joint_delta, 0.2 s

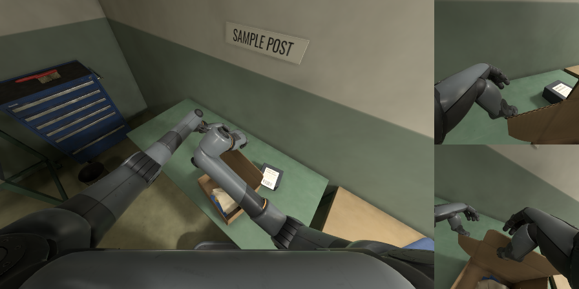R joints 15 2 -44 105 -35 -108 91, 514 -64 332, 23 2 -97, 60 -79 12, 42, tips 17 18 123, 26 77 125, 6 77 125, -15 76 121. L joints 49 9 -29 41 88 -52 -32, 654 -45 213, -27 -54 -80, -75 64 -18, 55, tips 16 -11 123, 27 -83 125, 6 -83 124, -16 -83 121. Torso joints 888. Base. Head 0 52. Camera 125 0 835, 61 0 -79, 0 -100 0

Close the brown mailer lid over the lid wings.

R490504501483503526514492t500503500i499495500m500495500r500496500 Lt500500500i500500500r500500500 B500500500
